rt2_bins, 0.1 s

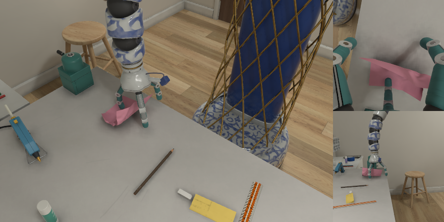R 688 -90 23, -4 10 -99, 99 -13 -5, 126, tips 0 -73 147, 63 36 146, -59 33 148. Camera 1129 370 618, -56 -46 -69, -64 77 1

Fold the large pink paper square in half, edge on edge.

0 128 128 128 128 128 128 24 128 128 128 128 128 128 127 129 128
